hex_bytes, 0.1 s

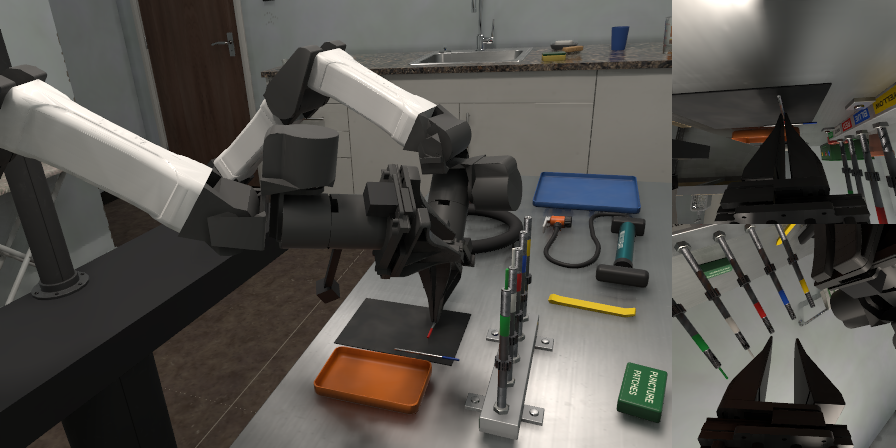R 104 277 563, 97 17 16, -4 -53 84, 26. L 105 429 661, -28 75 -60, 92 2 -40, 2. Camera 449, -3 39 92, 100 8 0

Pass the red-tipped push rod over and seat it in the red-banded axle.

8618167EC82F8038F0A827978087A27E378D761FFF
